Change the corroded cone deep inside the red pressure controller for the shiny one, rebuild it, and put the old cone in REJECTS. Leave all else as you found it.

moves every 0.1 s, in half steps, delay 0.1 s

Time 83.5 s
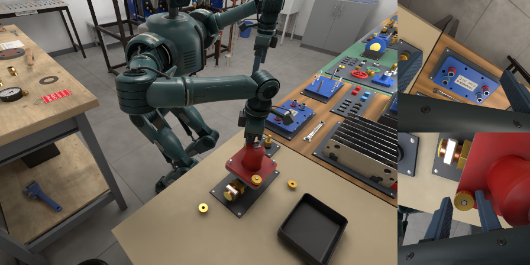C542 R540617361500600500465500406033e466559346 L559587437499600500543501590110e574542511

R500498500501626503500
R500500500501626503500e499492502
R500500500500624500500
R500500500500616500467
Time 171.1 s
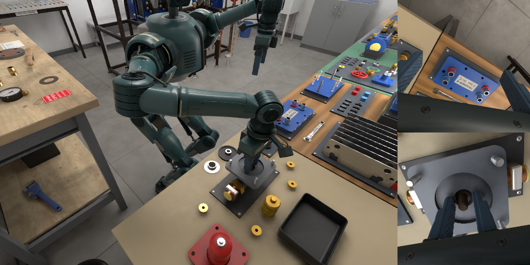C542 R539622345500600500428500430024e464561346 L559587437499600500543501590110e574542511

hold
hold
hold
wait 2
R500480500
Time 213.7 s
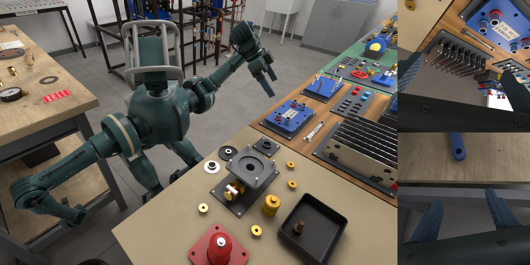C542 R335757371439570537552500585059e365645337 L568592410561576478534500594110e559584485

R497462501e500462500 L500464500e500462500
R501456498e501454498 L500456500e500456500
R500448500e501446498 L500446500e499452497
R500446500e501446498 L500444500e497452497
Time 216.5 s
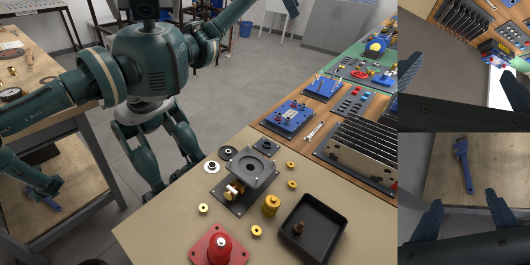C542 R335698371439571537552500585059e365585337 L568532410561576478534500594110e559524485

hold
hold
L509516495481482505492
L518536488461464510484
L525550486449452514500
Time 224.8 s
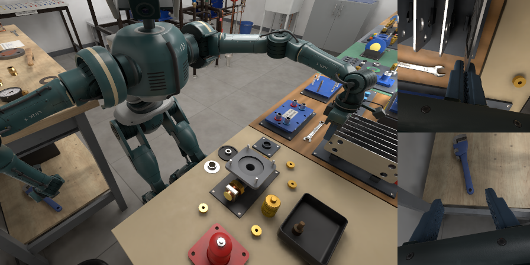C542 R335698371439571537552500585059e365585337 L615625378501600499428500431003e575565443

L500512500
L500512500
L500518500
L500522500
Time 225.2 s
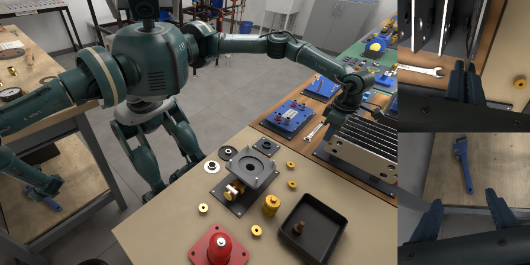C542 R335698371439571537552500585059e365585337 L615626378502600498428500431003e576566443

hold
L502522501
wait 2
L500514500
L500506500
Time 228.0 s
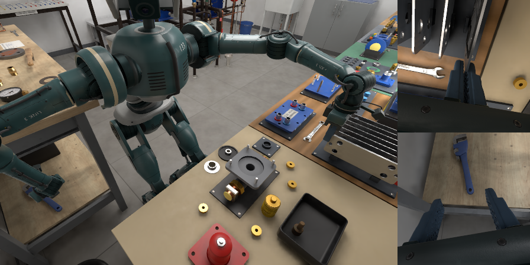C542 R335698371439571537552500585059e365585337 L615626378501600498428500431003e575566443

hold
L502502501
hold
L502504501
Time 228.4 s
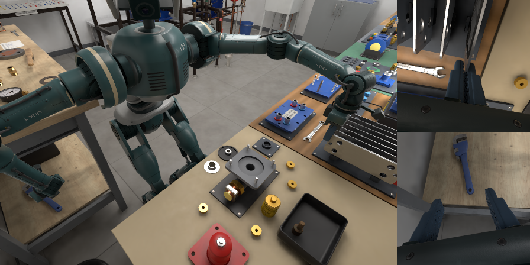C542 R335698371439571537552500585059e365585337 L615626378501600499428500431003e575566443

L502504501
L500504500
hold
hold
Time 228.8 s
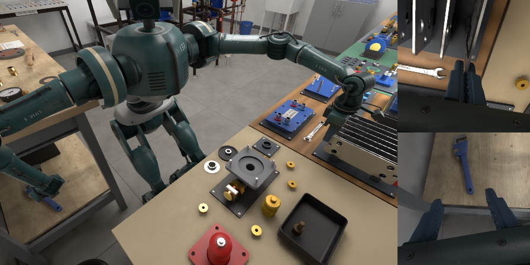C542 R335698371439570537552500585059e365585337 L615627378501600499428500431003e576566443

hold
L500506500
L500512500
L500516500
L501514498
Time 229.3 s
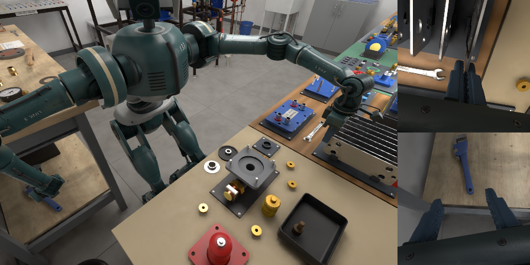C542 R335698371439570537552500585059e365585337 L615628378501600499428500431003e576567443

L501512498
L500508500
L500504500
hold
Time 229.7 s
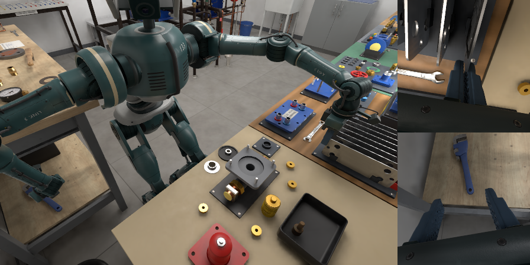C542 R335698371439571537552500585059e365585337 L615631378501600499428500431003e576568443

hold
L500500500500500500514
hold
hold
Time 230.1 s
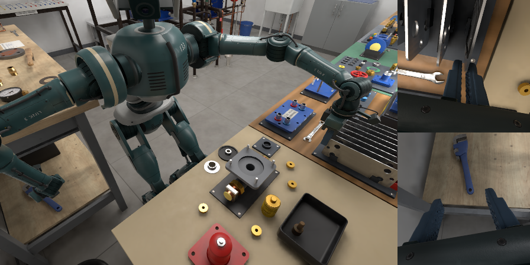C542 R335698371439571537552500585059e365585337 L615631378501600499428500431012e576568443

hold
L502500501499500497500
L503500499489500489500
L503498497480500481500e516482562
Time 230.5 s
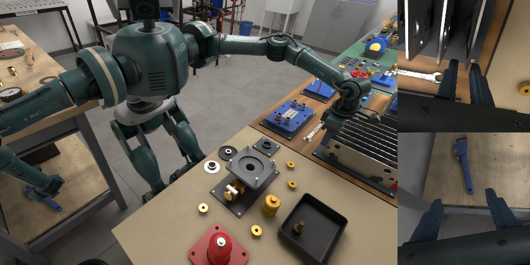C542 R335698371439570537552500585059e365585337 L615631378503600498428500431017e576568443

L503496497475500477500
L504496495474500474500
L504496495474500474500
L504494495474500474500
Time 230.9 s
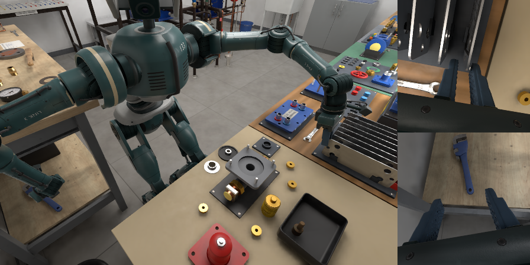C542 R335698371439571537552500585059e365585337 L616630377520596480428500431017e579565456

L505494493474500474500
L505494493474500474500
L507494494473500476500
L506494496473500476500e500502537
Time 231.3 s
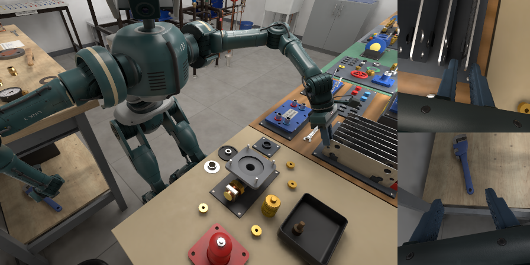C542 R335698371439571537552500585059e365585337 L617629376537585463428500431017e580565467

L506494496474500474500
L505492493474500474500
L505494493474500474500
L505492493474500474500
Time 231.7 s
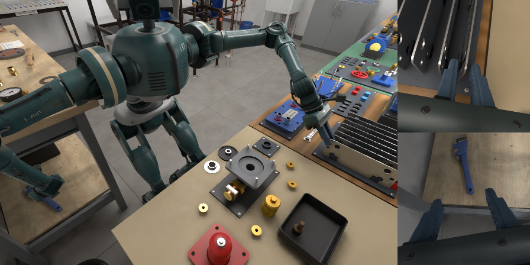C542 R335698371439571537552500585059e365585337 L618627375550569448428500430017e580567474

L505490493474500474500
L506490496474500474500
L503494497483502484500
hold
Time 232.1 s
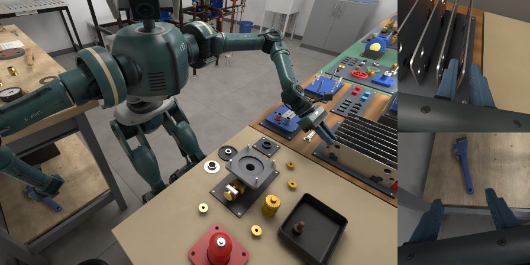C542 R335698371439571537552500585059e365585337 L619626374561549437428500431017e580574479

hold
hold
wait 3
L502500501501498498500
L502500501501496498483
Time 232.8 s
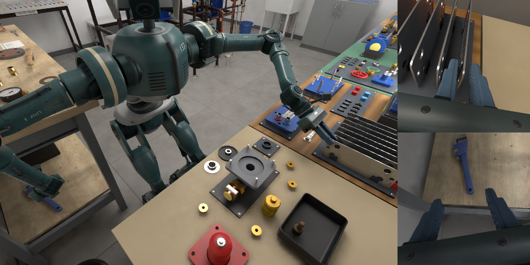C542 R335698371439571537552500585059e365585337 L619626374561547436428500431017e580576480

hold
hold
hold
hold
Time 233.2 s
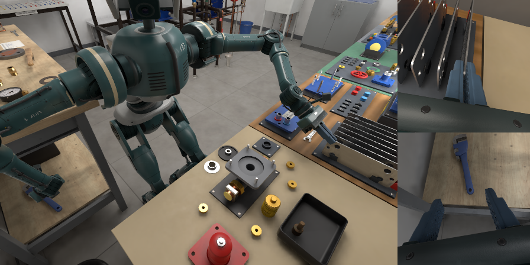C542 R335698371439571537552500585059e365585337 L619626374562547437429500430004e580576480

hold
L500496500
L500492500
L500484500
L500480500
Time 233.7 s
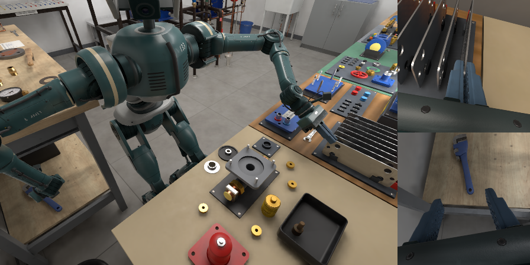C542 R335698371439571537552500585059e365585337 L619625374562547437429500430004e580575480

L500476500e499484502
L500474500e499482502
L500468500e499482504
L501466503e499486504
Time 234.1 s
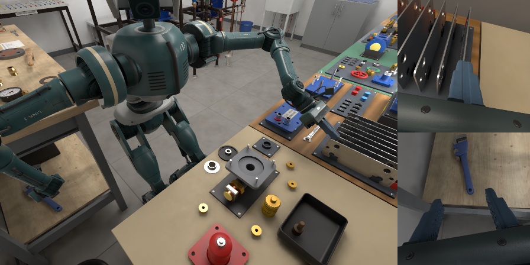C542 R335698371439570537552500585059e365585337 L619619374562547437429500430000e580573480

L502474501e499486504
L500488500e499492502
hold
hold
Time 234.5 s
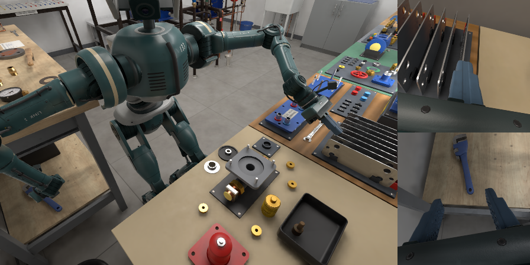C542 R335698371439571537552500585059e365585337 L619615374562547437429500430000e580570481

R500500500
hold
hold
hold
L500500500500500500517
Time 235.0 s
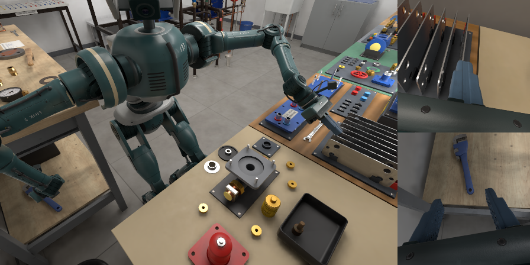C542 R335698371439570537552500585059e365585337 L619615374562547437429500430000e580570481

hold
hold
hold
L500502500
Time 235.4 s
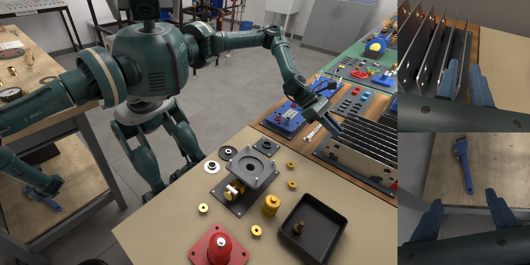C542 R335698371439571537552500585059e365585337 L619615374562547437429500430017e580570481

L503514499
L506526496
L509534495
L506538496
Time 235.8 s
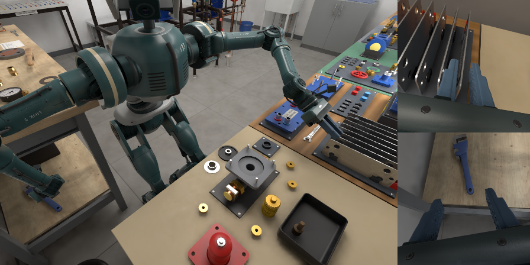C542 R335698371439571537552500585059e365585337 L620619373562547437429500430017e580571480

L503536497
L501534498
L500522500
L499510502
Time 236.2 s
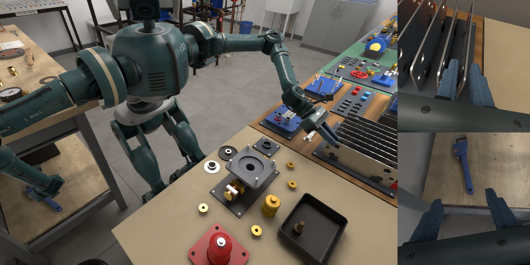C542 R335698371439571537552500585059e365585337 L621626373562547437429500430017e580576479

hold
hold
L500500500
L499500497500500500483
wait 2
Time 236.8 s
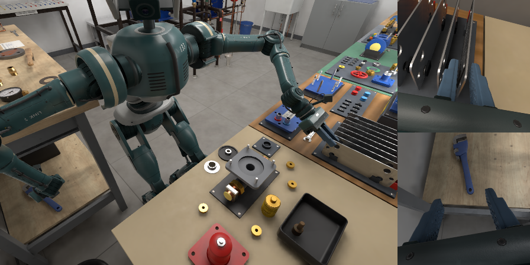C542 R335698371439571537552500585059e365585337 L620627373562547437429500430015e580576478

hold
hold
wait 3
L502496501
L502494501
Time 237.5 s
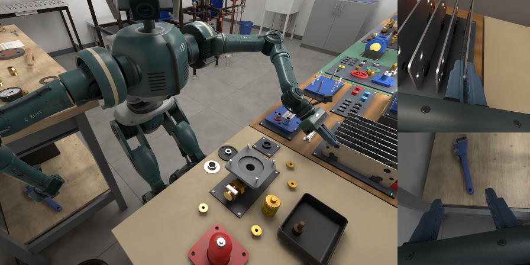C542 R335698371439571537552500585059e365585337 L620627373562547437429500430004e580576478

L500490500
L499488502
L500490500
hold
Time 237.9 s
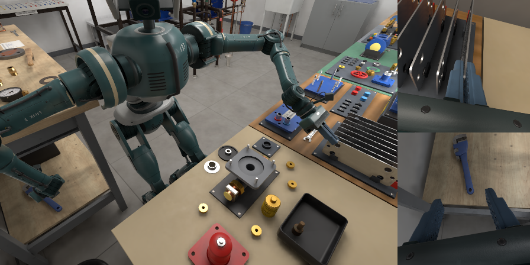C542 R335698371439571537552500585059e365585337 L620625373562547437429500430004e580575479

L500498500
L500498500498498499500
Le499494497
hold
hold
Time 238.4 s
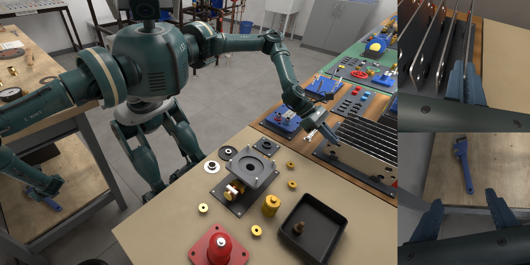C542 R335698371439570537552500585059e365585337 L620624373562547437429500430004e580575479

L500506500
L500512500
L502512501
L502506501500500500510
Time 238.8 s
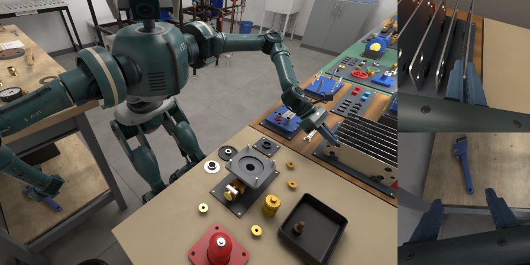C542 R335698371439570537552500585059e365585337 L620626373562547437429500430004e580575478

L500502500500500500509
hold
hold
L499500502
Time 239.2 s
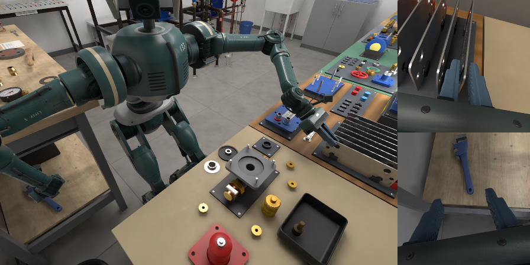C542 R335698371439571537552500585059e365585337 L620627373562547437429500430013e580576478

L495498507
L492496510
L493496506
hold
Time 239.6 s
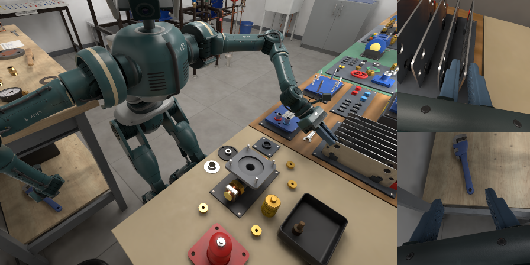C542 R335698371439571537552500585059e365585337 L619626374562547437429500430013e580576479

hold
L500500500500500500487
hold
hold
hold
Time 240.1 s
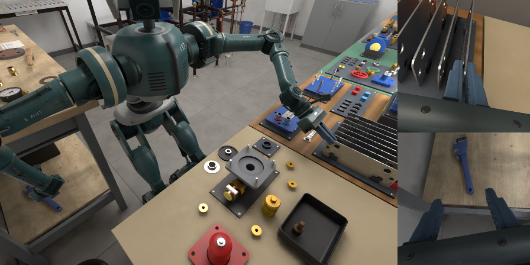C542 R335698371439571537552500585059e365585337 L619626374562547437429500430004e580576480

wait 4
L500498500
L500494500
L500490500
L500486500
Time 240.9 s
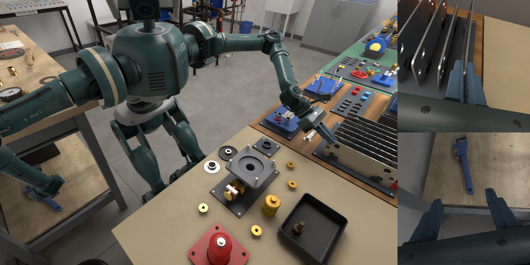C542 R335698371439570537552500585059e365585337 L619626374562547437429500430004e580575480

hold
L500494500
hold
hold
L500492500
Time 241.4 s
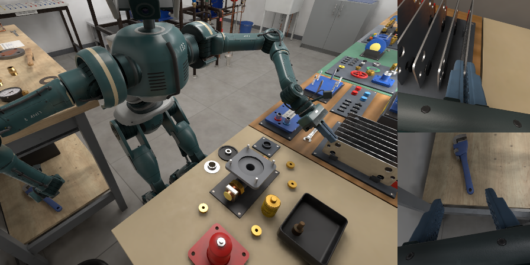C542 R335698371439570537552500585059e365585337 L619624374562547437429500430004e580575480

L500486500
L500478500
L499474502
L499462502
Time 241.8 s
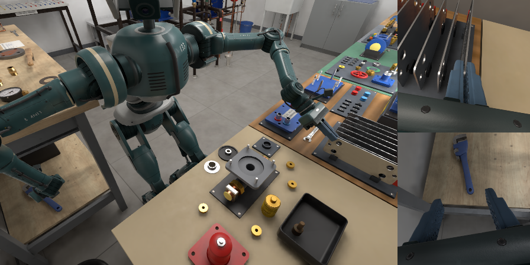C542 R335698371439570537552500585059e365585337 L619621374562547437429500430004e580574481

L500450500e498474506
L499440504e496468509
L495434507499500497500e495470513
L491430516497500497500
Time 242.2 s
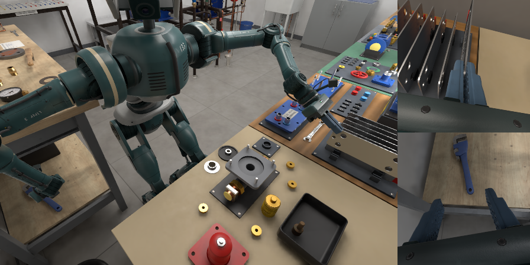C542 R335698371439570537552500585059e365585337 L619612374562547437429500430004e580569482

L487432521494500493500
L483434526492500493500
L482436529490500492500
L481438531490500492500
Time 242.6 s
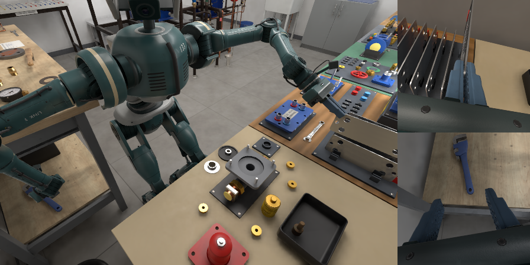C542 R335698371439571537552500585059e365585337 L616598379564543436429500430004e578565489

L480438533491500490500
L479438532493500491500e485492537
L480438533492500493500e484492535
L480438533492500493500e484496535
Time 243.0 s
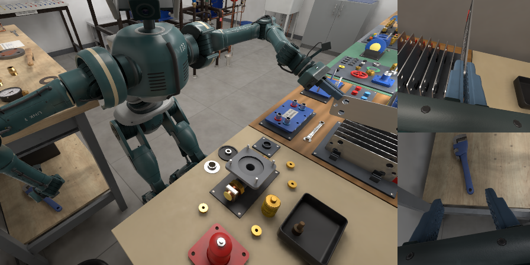C542 R335698371439570537552500585059e365585337 L612585385566535433429500430004e575565497

L480442533490500492500
L482446529492500493500
L485458522494500493500
L491476512
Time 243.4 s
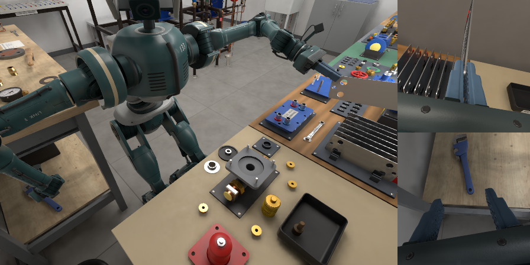C542 R335698371439571537552500585059e365585337 L608573392568528432429500430004e572565505

L499492504
hold
hold
R521508491497500492500
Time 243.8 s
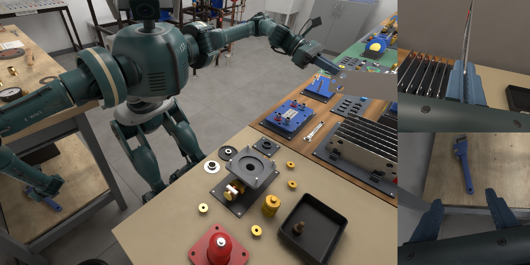C542 R335698371439570537552500585059e365585337 L607569394568526431429500430004e571565506

R543516483491500486500
R565524472485500477500
R578528466481500471500
R586530463480500468500
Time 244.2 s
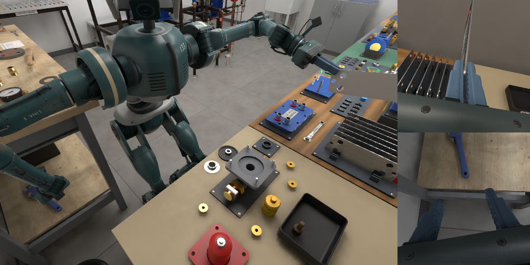C542 R345701367449580531552500585059e366584336 L607569394568526431429500430004e571565506

R588530464482500469500
R588530464482500469500
R588530462480500468500
R590528463480500468500
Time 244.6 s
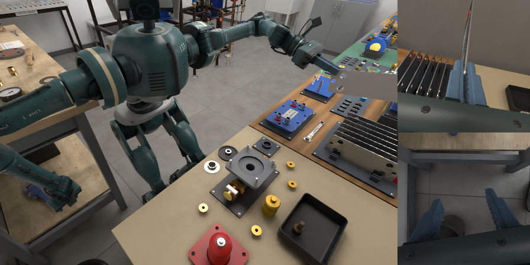C542 R363707359468593520552500585059e366583336 L607570394568526431429500430004e571565506

R588528462482500469500
R586526461482500469500
R584526462481500471500
R569520472484502476500
